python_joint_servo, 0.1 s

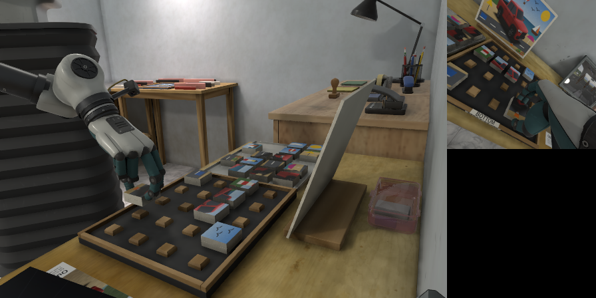R joints -43 35 109 -14 -52 85, 210 -448 65, 0 0 -100, 64 -76 0, 40, tips 14 19 124, 24 74 125, 7 74 125, -10 43 56, -22 42 51. Torso joints 451. Base. Camera 211 -995 292, 27 92 -29, 95 -29 -5
arm.servo_j([-0.745, 0.619, 1.895, -0.241, -0.909, 1.490])
arm.gripper.move(0.040)
arm.move_thumb(0.014, 0.019, 0.124)
arm.move_index(0.024, 0.074, 0.125)
arm.move_middle(0.007, 0.074, 0.125)
arm.move_ring(-0.010, 0.043, 0.056)
arm.move_little(-0.022, 0.042, 0.051)
torso.move(0.451)
base.move(0.000, 0.000, 0.000)

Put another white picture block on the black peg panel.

arm.servo_j([-0.774, 0.637, 1.895, -0.251, -0.889, 1.518])
arm.gripper.move(0.025)
arm.move_thumb(0.018, 0.051, 0.115)
arm.move_index(0.022, 0.058, 0.121)
arm.move_middle(0.006, 0.058, 0.120)
arm.move_ring(-0.011, 0.042, 0.056)
arm.move_little(-0.021, 0.041, 0.052)
